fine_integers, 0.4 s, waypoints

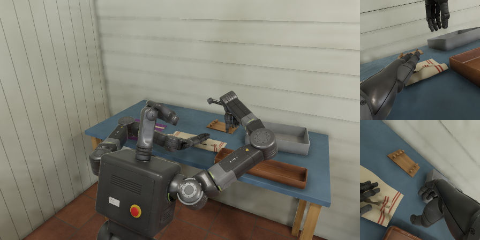R 634 -193 973, 0 -1 -100, 100 1 0, 57, tips 15 11 124, 21 83 125, 4 83 125, -12 83 122, -28 85 109. L 556 -79 838, 38 -48 -79, -90 1 -44, 30, tips 55 -104 74, 27 -143 97, 4 -153 102, -18 -145 98, -40 -123 85. Base. Camera -545 -520 1570, 80 43 -42, 47 -88 0
63448,-19324,97332,22032,22342,-64,5705,1497,1059,12418,2123,8259,12528,393,8270,12543,-1232,8284,12194,-2770,8509,10914,55584,-7875,83839,19451,-22093,10016,2954,5540,-10365,7414,2693,-14326,9697,425,-15314,10187,-1767,-14487,9801,-3979,-12290,8514,0,0,0

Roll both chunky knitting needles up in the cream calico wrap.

63427,-19322,97353,22030,22339,-63,5682,1504,1059,12419,2119,8300,12527,399,8305,12540,-1229,8305,12196,-2745,8446,10910,52840,-8094,81829,19348,-22159,9990,2966,5521,-10348,7417,2701,-14338,9683,440,-15333,10244,-1752,-14476,9731,-3974,-12293,8510,4,-3,1
